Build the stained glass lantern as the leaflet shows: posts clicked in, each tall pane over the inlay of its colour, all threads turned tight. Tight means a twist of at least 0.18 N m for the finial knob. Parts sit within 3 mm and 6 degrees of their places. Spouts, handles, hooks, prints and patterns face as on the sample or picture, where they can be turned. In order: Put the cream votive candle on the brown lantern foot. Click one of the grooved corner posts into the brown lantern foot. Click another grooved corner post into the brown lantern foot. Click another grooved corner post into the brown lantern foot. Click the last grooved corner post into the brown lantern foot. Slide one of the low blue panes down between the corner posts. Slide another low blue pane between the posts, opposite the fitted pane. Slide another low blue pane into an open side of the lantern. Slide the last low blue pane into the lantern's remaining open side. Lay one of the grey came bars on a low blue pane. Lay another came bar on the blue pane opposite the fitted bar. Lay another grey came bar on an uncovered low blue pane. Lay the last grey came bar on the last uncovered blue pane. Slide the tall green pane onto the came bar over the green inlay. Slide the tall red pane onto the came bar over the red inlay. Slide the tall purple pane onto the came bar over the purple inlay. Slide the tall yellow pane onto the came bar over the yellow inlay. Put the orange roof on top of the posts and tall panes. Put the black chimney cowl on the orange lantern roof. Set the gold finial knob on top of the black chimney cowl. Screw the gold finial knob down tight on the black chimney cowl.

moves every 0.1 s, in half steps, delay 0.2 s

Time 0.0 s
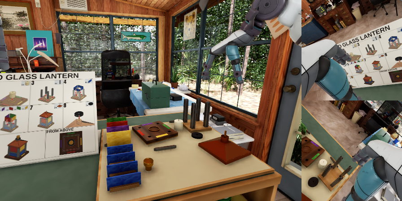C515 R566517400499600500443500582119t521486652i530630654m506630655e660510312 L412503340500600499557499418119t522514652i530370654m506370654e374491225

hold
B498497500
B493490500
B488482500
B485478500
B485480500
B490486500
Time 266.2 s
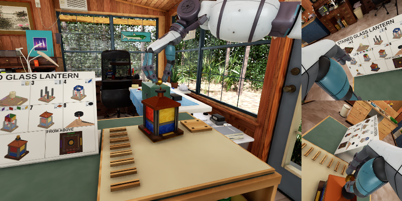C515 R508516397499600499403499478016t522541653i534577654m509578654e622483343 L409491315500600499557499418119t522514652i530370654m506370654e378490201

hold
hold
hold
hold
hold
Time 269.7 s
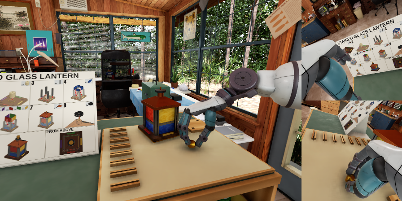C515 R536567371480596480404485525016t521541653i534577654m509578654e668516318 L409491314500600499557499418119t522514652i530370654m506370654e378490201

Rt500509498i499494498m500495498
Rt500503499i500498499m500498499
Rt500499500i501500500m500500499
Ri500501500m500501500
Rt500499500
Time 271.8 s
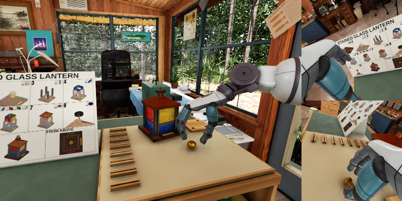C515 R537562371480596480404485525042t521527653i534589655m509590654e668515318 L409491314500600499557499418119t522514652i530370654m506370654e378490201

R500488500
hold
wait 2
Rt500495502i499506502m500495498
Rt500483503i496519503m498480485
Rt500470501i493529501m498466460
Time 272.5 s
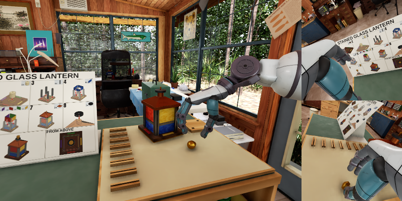C515 R537558371480596480404485525042t521527653i534590655m509590654e668514318 L409491314500600499557499418119t522514652i530370654m506370654e378490201

Rt500466498i489532497m500472449
Rt500475496i492522495m501486457
Ri494511496m501497481
Ri498504499m501499492
Rm500500496
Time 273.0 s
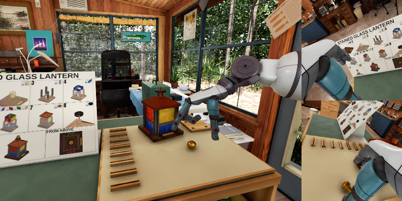C515 R537558371480596480404485525082t521489653i523628653m508555598e668514318 L409491314500600499557499418119t522514652i530370654m506370654e378490201

hold
hold
hold
R500500500502502499500t501509502i500490502
R499500498505504497500t501513502i500488502
R498500496509506495500t500515501i500488501
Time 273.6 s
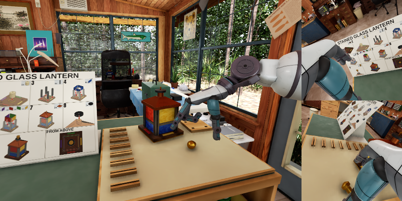C515 R537558371480596480404485525085t521487652i522630653m508554593e668514318 L409491314500600499557499418119t522514652i530370654m506370654e378490201

R498500496511508494500t500513500i500491500
R496498497513510495500t500510500i500491500
R496498497515510494500t500510500i500490500
R497500495516510492500t500511500i500489500
R497502495515510490500t500511500i500489500
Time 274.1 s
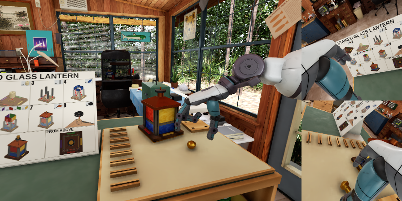C515 R536558371483598490406487531056t522507653i522611655m508554593e669515317 L409491314500600499557499418119t522514652i530370654m506370654e378490201

R495500496514512493500t500510500i500489500
R495500496514512493500t500509500i500489500
R497500495515510490500t499509500i500490500
R497502495515510490500t500507500i500495500
R496502497513512491500t500502500i500496500
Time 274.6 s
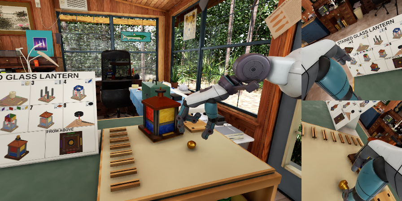C515 R536558370491599505408490539032t522522653i522594655m508554593e669515316 L409491314500600499557499418119t522514652i530370654m506370654e378490201

R496502497513512491500t500498500i500499500
R495500496515510490500t500502499i500494499m500500499
R495500496514510488500t500501500i500499500m501500500
R495500496514510488500t500503500i500497500
R496502497512512489500t501509499i501492499m500500497e483494520
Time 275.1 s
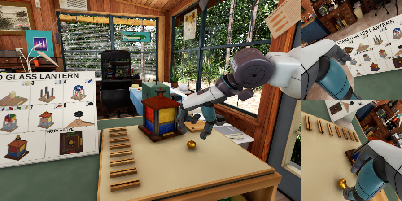C515 R535558370502598519412493547025t521526653i522588654m508554592e668513318 L409491314500600499557499418119t522514652i530370654m506370654e378490201

R496502497512512489500t500501500i500499500m499500500
R496504497512510489500i500503500
R494500497514510488500i499506501m500500502
R495502496513512486500
R495504496511512487500t500499500
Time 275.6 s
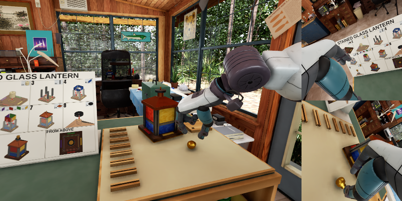C515 R535558370515595529417496555021t522529653i523587654m508554592e663510323 L409491315500600499557499418119t522514652i530370654m506370654e378490201

R495504498511510487500
R496504500511510487500
R496504497510510488500
R496502497508508489500
R497502499507506492500
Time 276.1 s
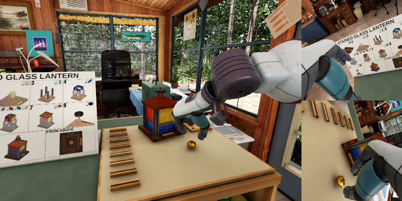C515 R534559369527589536422498563023t521528653i522589655m509554593e655505329 L409491314500600499557499418119t522514652i530370654m506370654e378490201

R500502500505506493500
R500502500504504495500
R500500500503502496500
hold
hold
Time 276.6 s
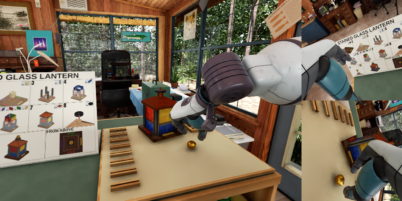C515 R534559369536584540426500567023t521528653i522589655m509554593e649501333 L409491314500600499557499418119t522514652i530370654m506370654e378490201

hold
R500516500500498500500
R500530500
R500538500500498500500
R500536500
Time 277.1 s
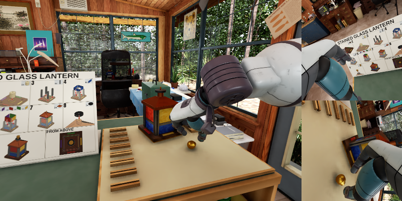C515 R534562369537584540426501567023t521528653i522589655m509554593e648501334 L409491314500600499557499418119t522514652i530370654m506370654e378490201

R500530500
R500520500
R500510500
hold
hold
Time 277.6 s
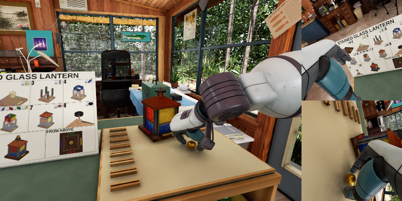C515 R534569369536584540425501567023t521528653i522589655m509554593e648503334 L409491314500600499557499418119t522514652i530370654m506370654e378490201

Rt500501500i500497500
Rt500505500i501494500
Ri501494500
Ri501494500
Rt500503500i501494500
Rt500503500i501494500
Rt500503500i500497500
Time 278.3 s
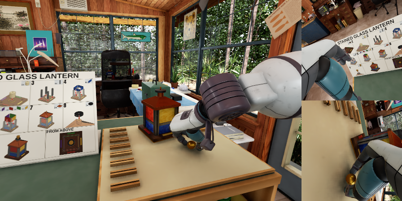C515 R534569369536584540425501567016t522532653i523583655m509554593e648503334 L409491314500600499557499418119t522514652i530370654m506370654e378490201

Rt500499500
Rt500505499i500493498m500500499
Rt501512497i502487496m500500496
Rt502517496i503483495
Rt501516496i502485495m500500496
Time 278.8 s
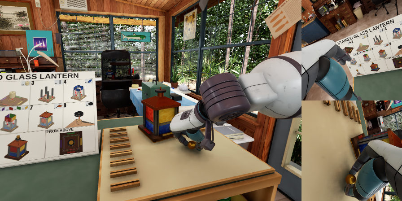C515 R534569369536584540425500567013t521533653i523579655m509554592e648503334 L409491314500600499557499418119t522514652i530370654m506370654e378490201

Rt501516496i502484495m500500496
Rm500500496
Rm500500496
R499498498m500500496
R500486500
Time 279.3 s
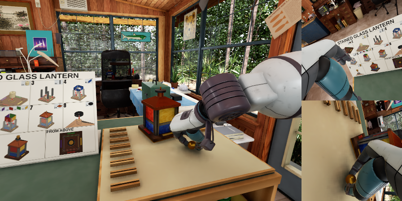C515 R534569369536584540425501567011t521535653i524577655m509554586e648503334 L409491314500600499557499418119t522514652i530370654m506370654e378490201

R500472500497500504500m500500496
R501476502491504509500
R504488503483508516500
R505494506479510520500t502516496m500501498
R505494509476510524500
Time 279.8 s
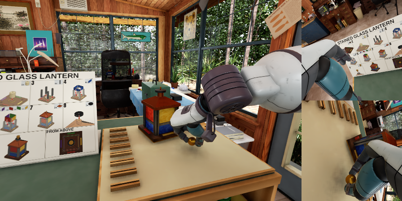C515 R534565369534586537426500567011t521535653i524577655m509554580e649503333 L409491314500600499557499418119t522514652i530370654m506370654e378490201

R506496508476510524500
R508498507476512524500
R508498507477512525500
R506498508477510525500
R506498508480510526500
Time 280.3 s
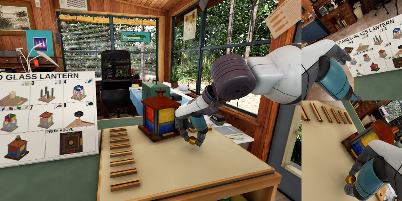C515 R535565370519597517432500573011t521535653i524577655m509555578e658507327 L409491314500600499557499418119t522514652i530370654m506370654e378490201

R508498507480512526500
R508500507480512526500
R508500507480510526500
R510502506481510528500
R510502506481510528500
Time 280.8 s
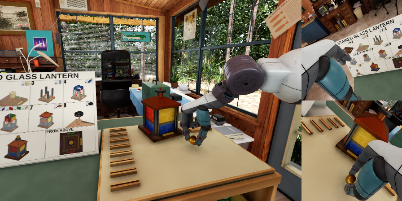C515 R536565371493600495441500581011t521535653i524577655m509555578e666513320 L409491314500600499557499418119t522514652i530370654m506370654e378490201

R509504504483510527500
R507504505484512529500
R506504503484512529500
R508504503484510529500
R508506503484510529500
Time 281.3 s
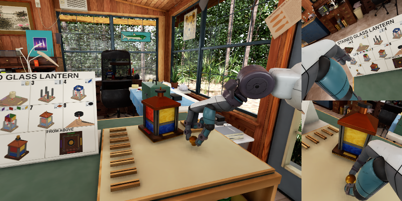C515 R537565372467592480449500586011t521535653i524577655m509555578e673520312 L409491314500600499557499418119t522514652i530370654m506370654e378490201

R506506503485510528500
R504506503489508522500
R503504501492506515500e510504486
hold
hold
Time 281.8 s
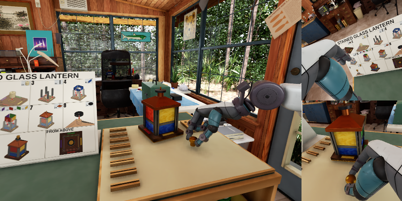C515 R537565372444579473457501590011t521535653i524577655m509555578e678526304 L409491314500600499557499418119t522514652i530370654m506370654e378490201

R500500500501500502500
hold
R500500500500500500500
hold
R498500501503500494500
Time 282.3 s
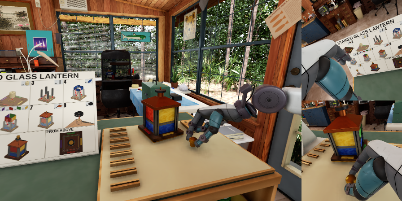C515 R537566372440575472459500591011t521535653i524577655m509555578e679526303 L409491314500600499557499418119t522514652i530370654m506370654e378490201

R498502501505498488500
R497506499
R498510501502500495500
R500510500
hold
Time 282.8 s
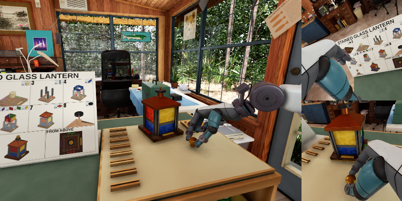C515 R537567372444579473458501591011t521535653i524577655m509555578e678525305 L409491314500600499557499418119t522514652i530370654m506370654e378490201

hold
Rt501508498i501492498
Rt500499500i500499500
Ri500501500
Rt500499500
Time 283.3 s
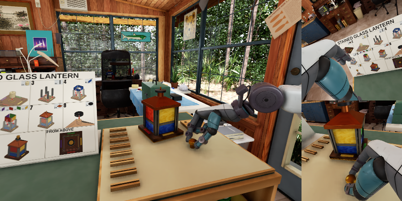C515 R537568372445579474458501591011t522535653i523577655m509555578e678525305 L409491314500600499557499418119t522514652i530370654m506370654e378490201

Rt500499500i500501500
hold
Rt500495500i499504500m500500501
Rt500493500i499510499m500499507
Rm500498509
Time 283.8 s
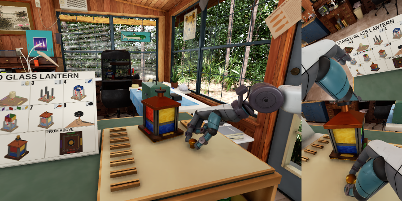C515 R537568372445579474458501591014t522533653i523580655m509555578e678525305 L409491314500600499557499418119t522514652i530370654m506370654e378490201

Rt500497500i499506500m500498509
Rt500500501m500500507
Rt500501500m500501505
Ri500499500m500500503
Rm500501502
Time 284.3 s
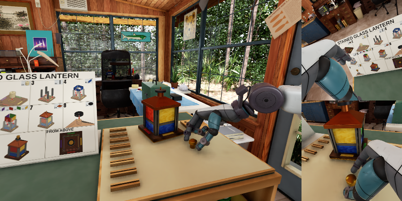C515 R537568372445579474458501591025t521526653i522590655m509553589e678525305 L409491314500600499557499418119t522514652i530370654m506370654e378490201

R500492500
R500482500
R500468500
R500456500
R500458500
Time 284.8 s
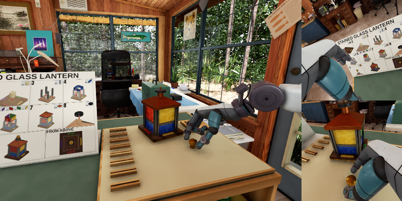C515 R537566372445579474458501591024t522527653i522589655m509554592e678525305 L409491314500600499557499418119t522514652i530370654m506370654e378490201

R500468500
R498478501
hold
R500500500
hold
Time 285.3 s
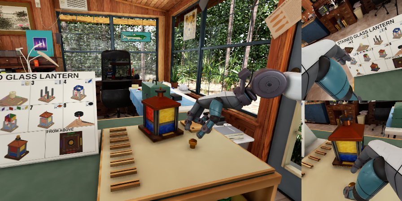C515 R537557372445580474458501591024t521527653i522589655m509555592e678524306 L409491314500600499557499418119t522514652i530370654m506370654e378490201

hold
Rt500499500i500502500m500500501
Rt500490502i501512502m499501512
Rt500476502i505526502m498516541
Rt500467500i510534499m498550557
Rt500468497i507524498m500564548
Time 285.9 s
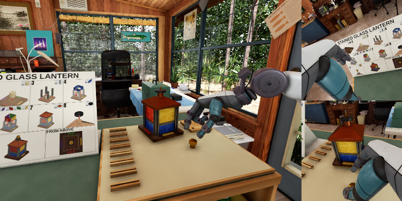C515 R537557372445579474458501591027t521525653i522592655m509554595e678524306 L409491314500600499557499418119t522514652i530370654m506370654e378490201

Ri507516497m502557522
Rm502533503
Rm502516499
Rm501507499
Rt500503501i500495501m500494500
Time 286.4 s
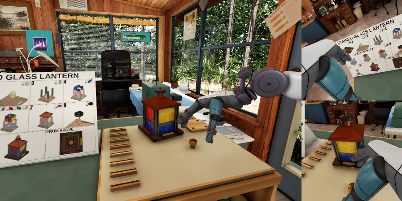C515 R537557372445579474458501591119t521487652i533630654m509626655e678524306 L409491314500600499557499418119t522514652i530370654m506370654e378490201

R500498500501498497500t500506501i500491501m500489500
R500498500503496496500t500510501i500489500m500488500
R498498501502494495500t500511501i500490500m500490500
R497500499503494492500t500511500i500490500m500490500
R497498499506492490500t500511500i500490500m500489500
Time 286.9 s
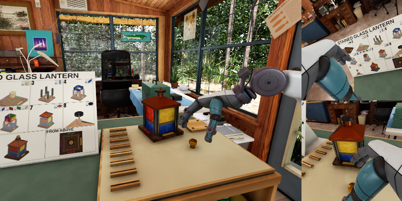C515 R537557372447581474456501590104t521494653i533619655m509618654e677524306 L409491314500600499557499418119t522514652i530370654m506370654e378490201

R497498499506490490500t500511500i500489500m500489500
R497498499506490490500t500511500i500489500m500489500
R497498499506490490500t500511500i500489500m500489500
R497498499508490489500t500510500i500489500m500488500
R497498499508490489500t500510500i500489500m500488500
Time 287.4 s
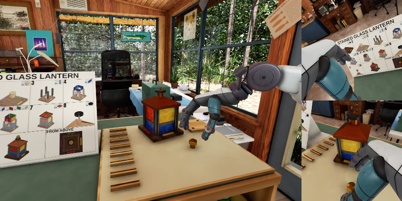C515 R537557372456586473450501587074t521509653i533604655m509603654e675521309 L409491314500600499557499418119t522514652i530370654m506370654e378490201

R497498499508490489500t500509500i500495500m500495500
R497498499508490489500t500509500i500495500m500496500
R497500499508490489500t500500499
R497500499508490489500t500504499i500494499m500495499
R497498499506490490500t500501500i500498500m500499500
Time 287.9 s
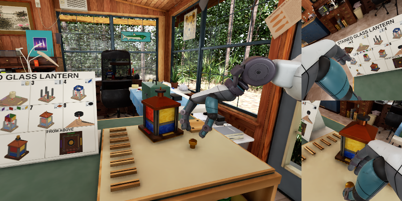C515 R537556372468592477441500581045t521525653i533590655m509590654e672519313 L409491314500600499557499418119t522514652i530370654m506370654e378490201

R497498499506490490500t500501500
R499498498509488491500t500506500i500498500m500498500
R499500498509488491500t500502500i500501500m500501500
R496498497509490491500
R496498497509490491500
